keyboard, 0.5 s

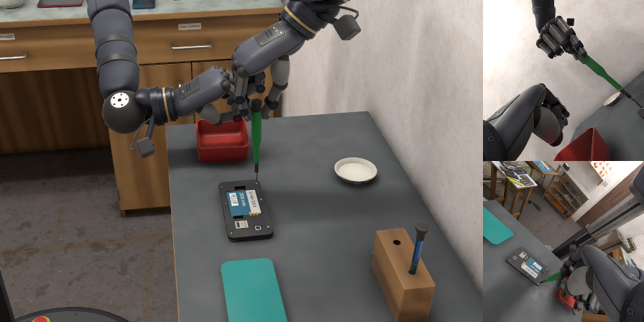R 22 466 831, -4 100 5, -97 -2 -25, 1, tips 16 37 124, 15 61 125, 7 45 63, -10 43 56, -22 42 51. L 21 528 946, 85 49 20, -51 86 5, 0, tips 21 -44 81, 17 -48 124, 6 -44 74, -10 -40 66, -23 -38 60. Base. Camera 1489, 0 56 83, 100 1 0

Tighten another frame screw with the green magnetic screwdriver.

R> f4 x1
